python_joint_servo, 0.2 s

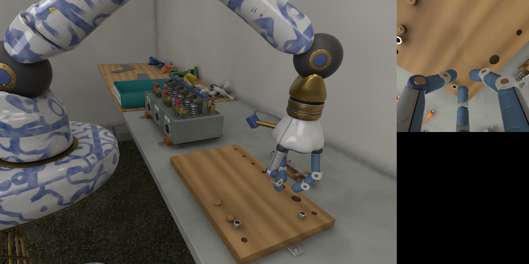R joints 20 45 -18 83 16 56 -47, 520 -280 58, -1 1 -100, 100 8 0, 24, tips 0 -19 147, 17 10 147, -17 10 146. Torso joints 516. Base. Camera 163 -577 354, 41 82 -41, 90 -43 4
arm.servo_j([0.344, 0.788, -0.322, 1.441, 0.287, 0.971, -0.818])
arm.gripper.move(0.024)
arm.move_thumb(0.000, -0.019, 0.147)
arm.move_index(0.017, 0.010, 0.147)
arm.move_middle(-0.017, 0.010, 0.146)
torso.move(0.516)
base.move(0.000, 0.000, 0.000)

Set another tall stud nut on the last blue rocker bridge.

arm.servo_j([0.429, 0.875, -0.286, 1.319, 0.268, 0.990, -0.956])
arm.gripper.move(0.023)
arm.move_thumb(0.000, -0.019, 0.146)
